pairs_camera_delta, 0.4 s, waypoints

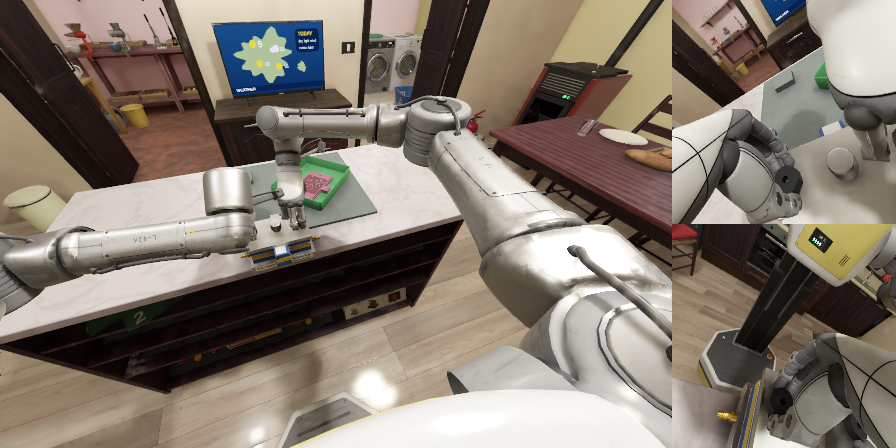R -102 -15 633, 0 69 72, 4 72 -69, 28, tips 15 28 134, 26 73 135, 7 73 135, -11 43 71. L -232 15 606, 0 69 73, 55 60 -57, 30, tips 14 -25 134, 25 -71 135, 7 -72 135, -11 -43 71. Base. Head -19 46. Camera 563, 0 -69 -72

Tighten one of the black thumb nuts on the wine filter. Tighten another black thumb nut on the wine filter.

R: position x=+1 y=+0 z=+1 rotation rx=+0.4 ry=+0.3 rz=+0.3 grip=-18 thumb thumb_x=+3 thumb_y=+28 thumb_z=-10 index index_x=-2 index_y=-14 index_z=-4 middle middle_x=-1 middle_y=-13 middle_z=-5 ring ring_x=+0 ring_y=+0 ring_z=-5 | L: position x=+0 y=+1 z=+0 rotation rx=-0.2 ry=+0.4 rz=+0.4 grip=-19 thumb thumb_x=+4 thumb_y=-35 thumb_z=-13 index index_x=-2 index_y=+16 index_z=-5 middle middle_x=-1 middle_y=+16 middle_z=-6 ring ring_x=+0 ring_y=+0 ring_z=-5 | base forward=+0 left=+0 turn_left=+0.0 | head pan=+0.1 tilt=+0.0
